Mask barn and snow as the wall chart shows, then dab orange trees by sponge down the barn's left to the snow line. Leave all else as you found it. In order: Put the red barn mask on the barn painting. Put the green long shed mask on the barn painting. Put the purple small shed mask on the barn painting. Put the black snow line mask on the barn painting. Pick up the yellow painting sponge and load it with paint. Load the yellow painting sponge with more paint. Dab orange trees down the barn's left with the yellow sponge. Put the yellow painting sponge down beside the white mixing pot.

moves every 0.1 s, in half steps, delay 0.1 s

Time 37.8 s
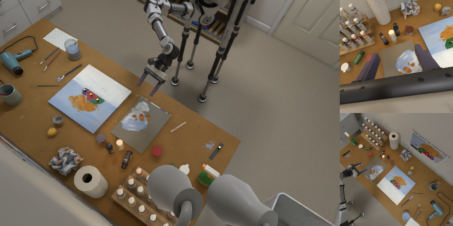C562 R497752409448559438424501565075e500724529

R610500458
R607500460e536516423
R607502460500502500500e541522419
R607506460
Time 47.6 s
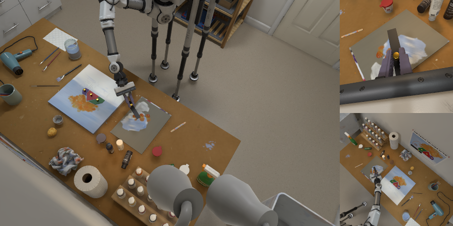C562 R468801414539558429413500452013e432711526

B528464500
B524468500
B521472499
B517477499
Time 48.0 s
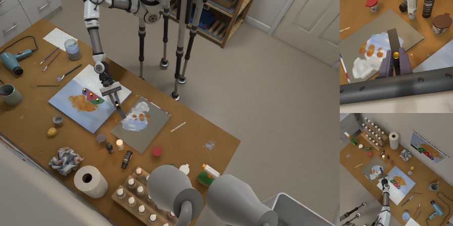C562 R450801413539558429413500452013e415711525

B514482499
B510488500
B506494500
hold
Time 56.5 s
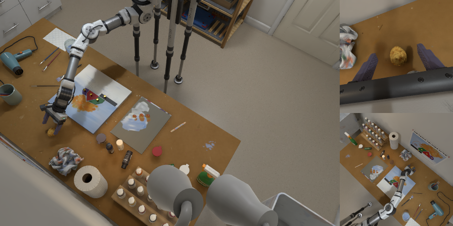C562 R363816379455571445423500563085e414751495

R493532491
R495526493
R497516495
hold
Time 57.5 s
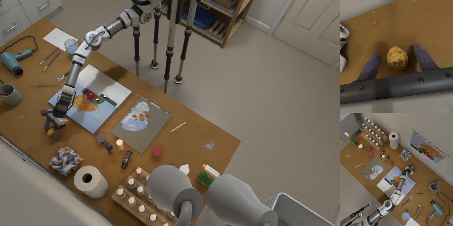C562 R362822377455571445422500563068e416756492

R500500500500500500460
R500500500500500500469
hold
hold
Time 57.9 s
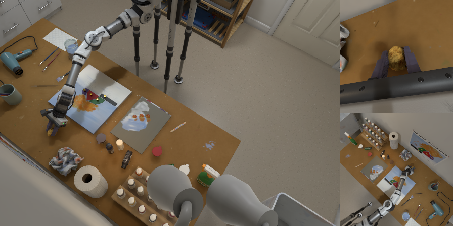C562 R362822377455571445422500563021e416756492

R500500500500500500496
hold
hold
R508480501
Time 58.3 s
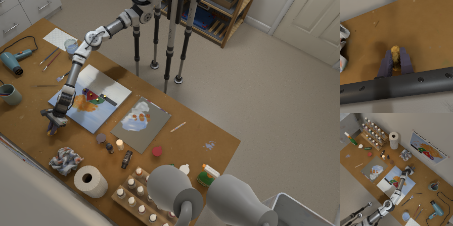C562 R362822377455571445422500563016e416756492

R521460505500502500500
R547446511500504500500
R572452519502506500500
R591462524502506500500
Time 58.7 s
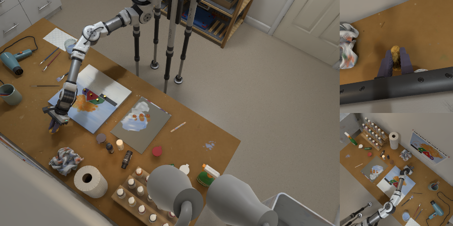C562 R370813379454571446424500565016e413745496

R601474528500506500500
R605484530500506498500
R607490530502508498500e500466512
R609490531e503472507
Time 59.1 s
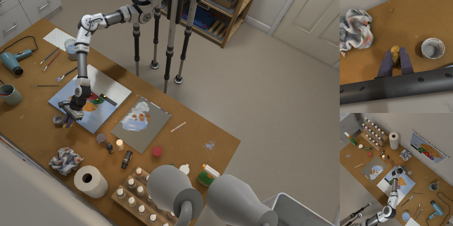C562 R390809386452571448427500568016e413734500

R609492529500506500500e508474499
R609492531500506500500
R611494529500508500500
R609498529502508500500e512502486
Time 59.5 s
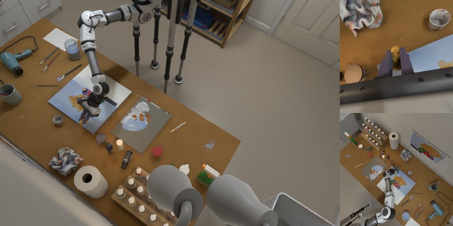C562 R412807392449570450430500571016e415729499

R609500529502508498500e511514481
R607502530502506498500e518508476
R609502529500506500500
R609504531500508500500
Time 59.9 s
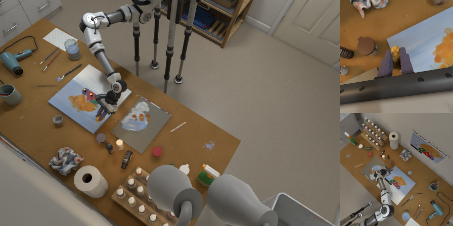C562 R433807398447571453433500575016e418730495

R609506529500508500500
R607508530500506500500
R603508530502506500500
R595508527502506500500
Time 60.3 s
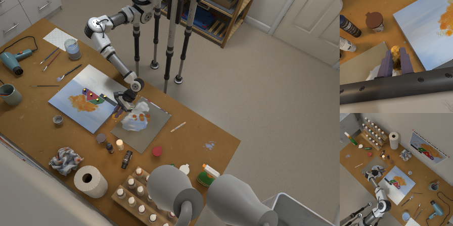C562 R455808404445571455437500578016e426731487

R587510524500506500500
R576512522500506500500
R564514518e541508472
R549518514500504498500
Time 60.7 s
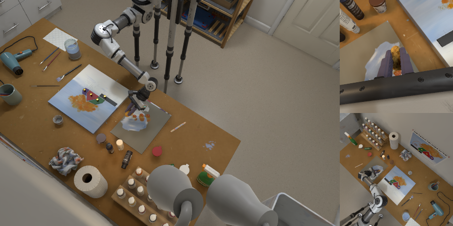C562 R470810408443570458440500580016e435733480

R535522509
R517516507
hold
R500500500
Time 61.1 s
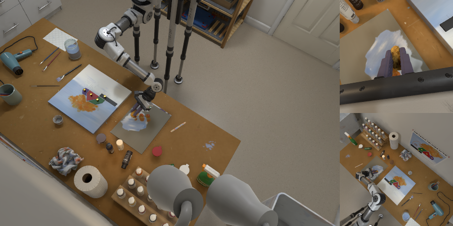C562 R475813410443571458441500581016e438735478

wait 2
R498510500
R496522499
R496530497
R500530498500500502500
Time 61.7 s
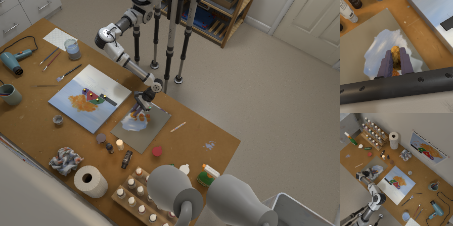C562 R474816410443571458441500581016e438737477

R500530500
R502528502
R500518500
hold
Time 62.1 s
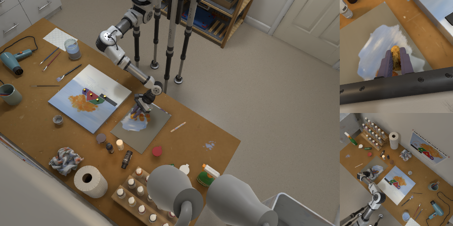C562 R474821409442570458441500581016e439740476

hold
hold
R490482502502502498500
R477460503502504498500
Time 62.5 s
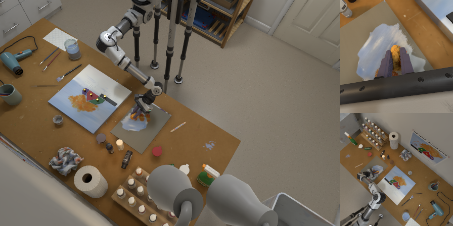C562 R474821409442570458441500581016e439739476

R451442505500506498500
R430442509500508500500
R405454512500508500500
R395470514500508500500
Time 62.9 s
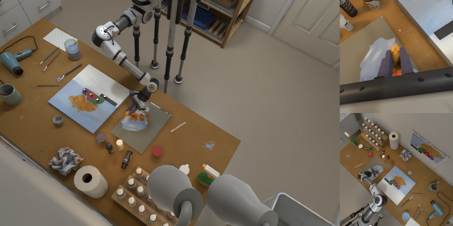C562 R464811411441571461445500583016e430732484

R386482515500510500500e443472556
R389486513500510500500
R395494512500508500500
R403498511500508500500
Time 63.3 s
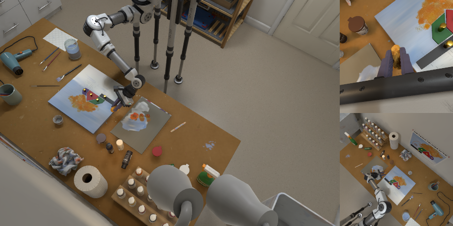C562 R442807413439571465450500586016e419728495

R415504511500508500500
R430508509500506500500
R446516508500506500500
R463520504
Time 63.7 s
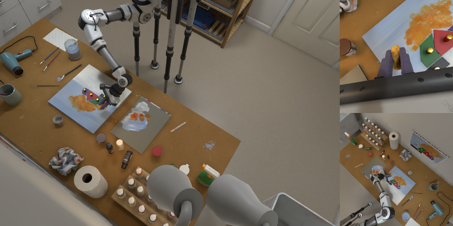C562 R426808416438571468454500589016e413728501

R479516503
hold
hold
hold
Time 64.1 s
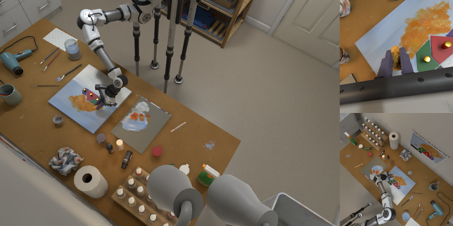C562 R422811416437571468455500589016e412729502

R500508500
R500516500500502502500
R500526500
R500530498
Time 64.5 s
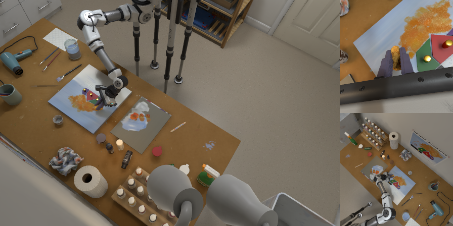C562 R422813416436571469456500590016e413731500

R498528500
R500524500
R500514500
R502504500
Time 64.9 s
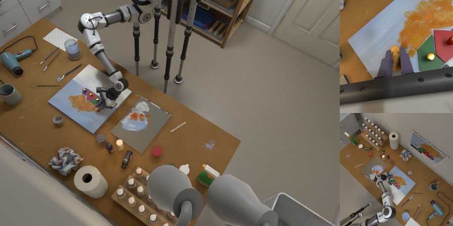C562 R422818416436570469456500590016e413734499

R500488500
R506474503e503476505
R531470509
R556480517
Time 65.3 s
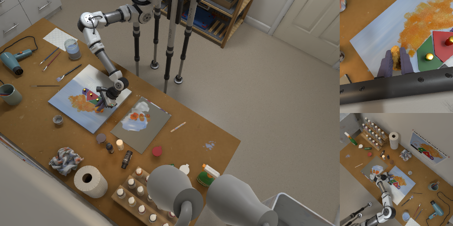C562 R424814417436571469456500590016e413731500

R549502514
R521520505
R502528500
R500526500
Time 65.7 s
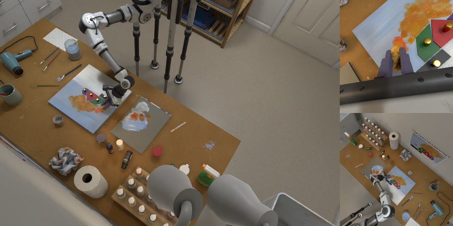C562 R430816418436570469456500590016e415732497

hold
R500504500
R500488500
R496474499
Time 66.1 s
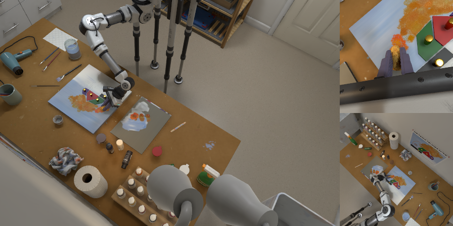C562 R430817418436570469456500590016e415733497

R479470493
R461480488
R467502489
R486520496
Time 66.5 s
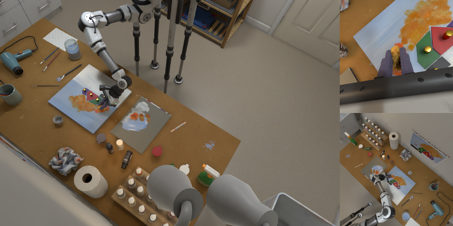C562 R425814417436571469456500590016e413731499

R500528498
R500524500
R500514500
hold
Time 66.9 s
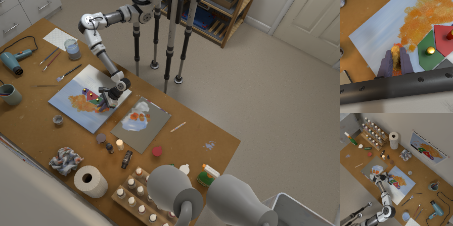C562 R425818417436570469456500590016e413734498

hold
R500488500
R504472501
R520454499500496498500e507468505
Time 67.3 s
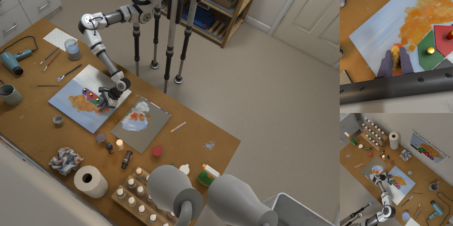C562 R425815417436571469456500590016e413732499

R545450497500494498500e517466495
R578458492500492500500
R602476491500492500500
R615488489500492500500
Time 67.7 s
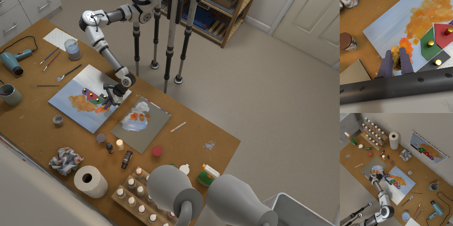C562 R441807415439571465451500587016e418728495

R617496492500492500500
R617502492500492500500
R617508492500492500500
R611512491500492498500
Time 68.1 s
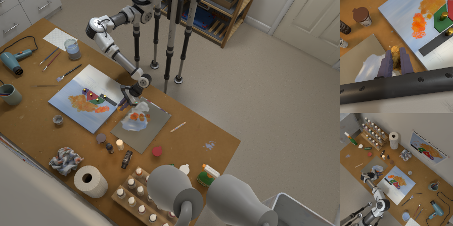C562 R462807414440571462447500585016e429730485

R601514491500492500500
R586518493500492500500e559516460
R576524493
R555528494500494498500
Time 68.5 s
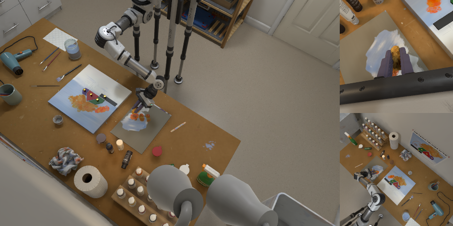C562 R480811412442571459443500582016e441734476

R539534498
R518536499
R508534499500498500500
R500530500
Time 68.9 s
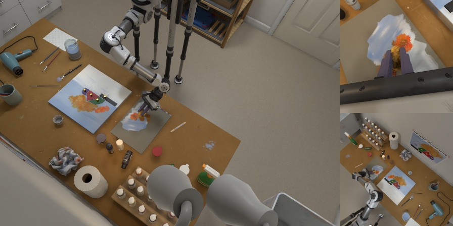C562 R485819412444571458441500580016e445739473

R500528500
R500518500
hold
hold
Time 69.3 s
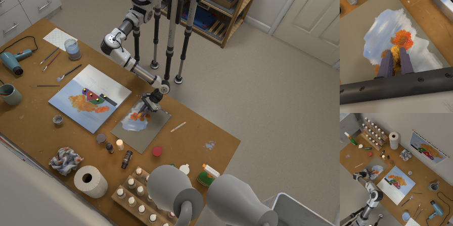C562 R485821412444571458441500580016e445741473

hold
R500488500
R498470500
R483456504500502500500
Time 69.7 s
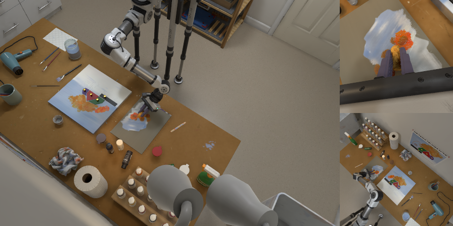C562 R485819412444571458440500580016e445739473

R463450506500504500500
R435456512502506500500
R413464515502508500500
R400476519500508500500
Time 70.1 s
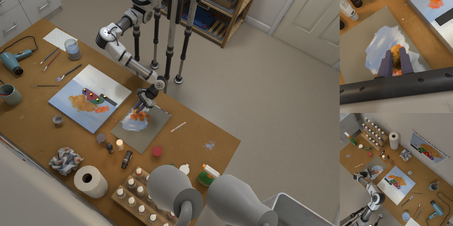C562 R474810414442571461443500582016e436733479

R396484520500508502500e440470551
R396490520500508502500
R396492520500508502500
R396496520500508500500
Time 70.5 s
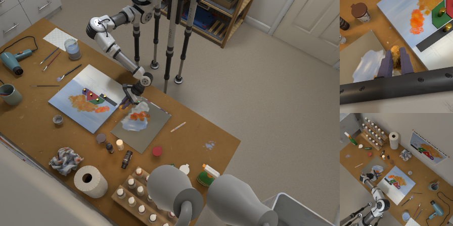C562 R453807418440571463448500585016e424728490

R398500519500508500500
R404504518500508500500e445514552
R412506517500506500500e448524551
R425512517500506500500e459522542
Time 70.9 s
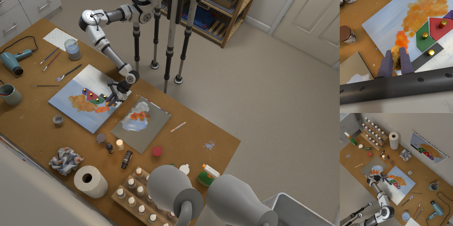C562 R434808421438571467452500588016e413729501

R435516512500506502500
R452522509
R467528507500504500500
R483532504500502500500
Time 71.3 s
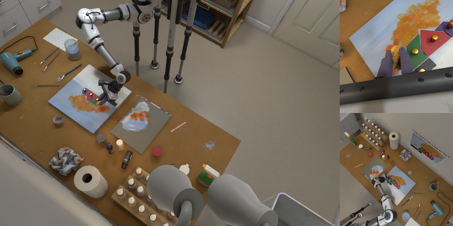C562 R423812424437571469455500589016e409732506

R494534501
R500530500
R500524500
R502514500
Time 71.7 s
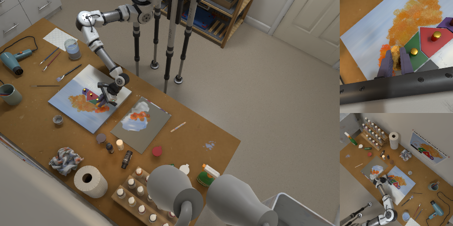C562 R422818424436571469456500590016e408735505

R502506500
R500488500
R504474503
R517472511
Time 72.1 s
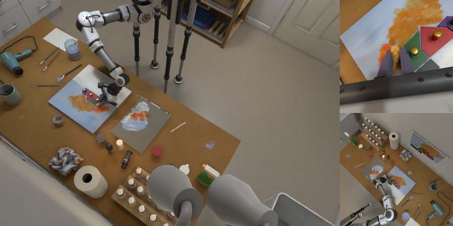C562 R423815424437571469455500590016e408734505

R532482517
R526502512
R512520504
R500528502
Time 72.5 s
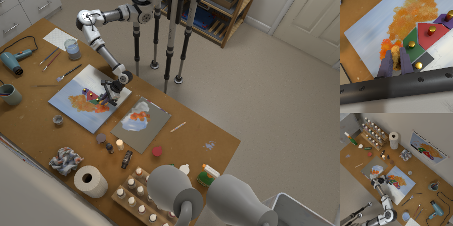C562 R427815426437571469455500590016e409734504

R500524500
R502514500
R502506500
R500490500
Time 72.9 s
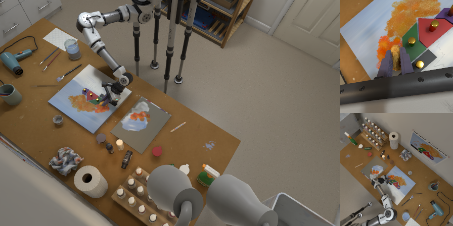C562 R427818426436570469456500590016e409736503

R501474494
R505470466e514482486
R509480441
R508502449
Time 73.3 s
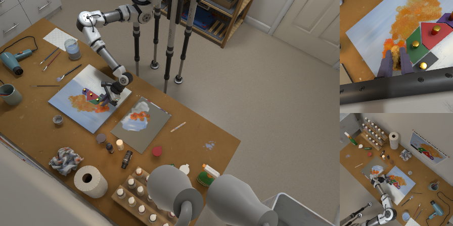C562 R428813420436571469456500590016e412734501

R505522479
R500528498
R502524500
R500514500
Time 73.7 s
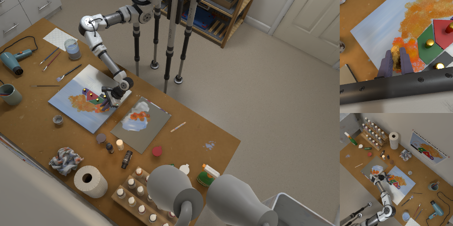C562 R429818417436571469456500590016e413737498

hold
hold
hold
R500490500
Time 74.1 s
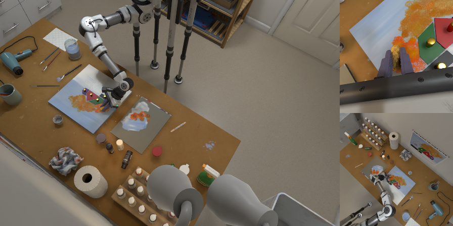C562 R429818417436570469456500590016e413737498

R502472500
R519456497500496498500
R541450494500494498500
R573460487500492500500
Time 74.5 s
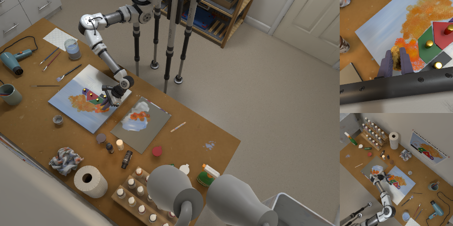C562 R432811417438571467454500589016e414734498

R596476482500490500500
R608492480500490500500
R610500482500490500500
R604508484500490500500
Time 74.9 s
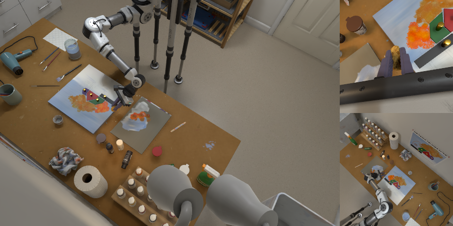C562 R453808413440571463448500585016e423734489

R595512484500490500500e556512452
R583518484500492500500e551512459
R571522487500492500500
R550530491
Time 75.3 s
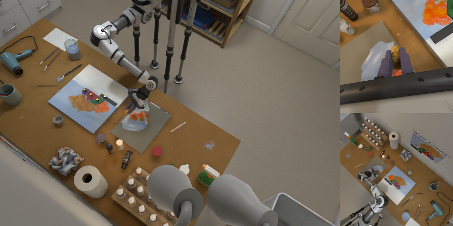C562 R470811410442571460443500582016e433737480

R533534495500496498500
R517536496
R507532497500498500500
R502530500
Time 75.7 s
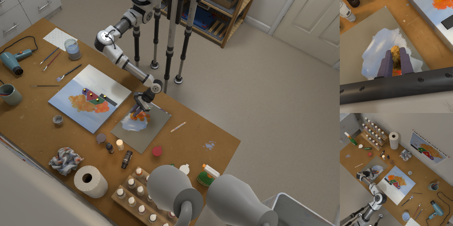C562 R474818409443571459441500581016e436741477

R500528502
hold
R500510500
hold
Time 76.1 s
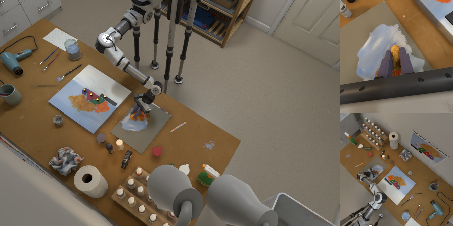C562 R474821410443571458441500581016e437743477

hold
hold
R500488502
R498472502
R483454505500502500500
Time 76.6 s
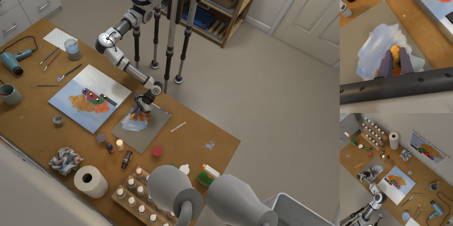C562 R474820410443571459441500581016e436742477

R466448513500506500500
R440452523500508500500
R419466530500510500500
R406478534500510500500
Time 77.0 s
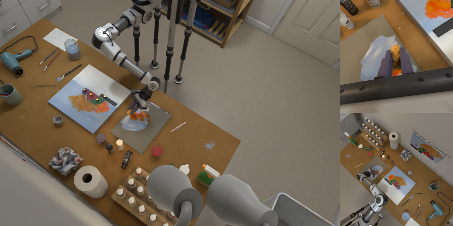C562 R466811413442571461444500583016e428736484

R403488536500510500500
R410496535500510500500e449480553
R416500532500510500500
R427506527500510500500
